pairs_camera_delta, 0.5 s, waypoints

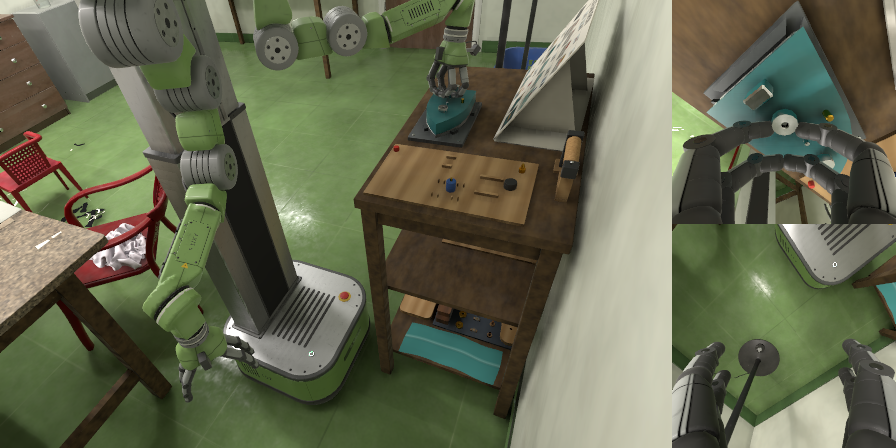R -250 321 884, 14 73 67, 89 -39 24, 126, tips 18 -74 147, 18 74 147, -18 74 147, -18 -74 147. L 304 -357 1156, -4 83 56, 41 52 -75, 19, tips 18 18 131, 18 -17 132, -18 -7 128, -18 6 128. Base. Camera 1483, -14 -73 -67

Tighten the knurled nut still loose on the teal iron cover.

R: position x=+1 y=-1 z=+0 thumb thumb_x=+0 thumb_y=+0 thumb_z=+0 index index_x=+0 index_y=+0 index_z=+0 middle middle_x=+0 middle_y=+0 middle_z=+0 ring ring_x=+0 ring_y=+0 ring_z=+0 | L: position x=+4 y=-3 z=+1 rotation rx=+0.0 ry=+0.0 rz=+0.1 grip=+11 thumb thumb_x=+1 thumb_y=+6 thumb_z=+0 index index_x=+0 index_y=-5 index_z=-2 middle middle_x=+0 middle_y=-13 middle_z=+1 ring ring_x=+0 ring_y=+12 ring_z=+1 | base forward=+0 left=+0 turn_left=+0.0
